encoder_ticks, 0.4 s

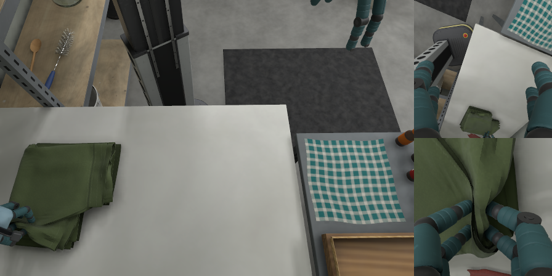R joints 21 69 -72 52 -71 45 -163, 272 -585 62, -6 7 -100, 66 -74 -10, 6, tips 18 -18 130, 19 5 129, -19 7 130, -19 -18 131. L joints 100 82 -102 134 -87 83 43, 344 260 396, -2 -10 -100, 99 -15 0, 112, tips 18 66 131, 19 -67 131, -19 -66 131, -19 66 131. Torso joints 937. Base. Camera 587 -198 790, -35 20 -91, 51 86 0
2290,2828,1226,2634,1240,2556,197,6,18,-18,130,19,5,129,-19,7,130,-19,-18,131,3183,2979,886,3573,1064,2997,2539,112,18,66,131,19,-67,131,-19,-66,131,-19,66,131,937,0,0,2048

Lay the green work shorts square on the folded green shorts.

2277,2841,1226,2649,1242,2530,199,0,18,-7,126,19,-10,121,-19,-10,121,-19,1,123,3182,2978,886,3572,1064,2997,2540,112,18,66,131,19,-67,131,-19,-66,131,-19,66,131,937,0,0,2048
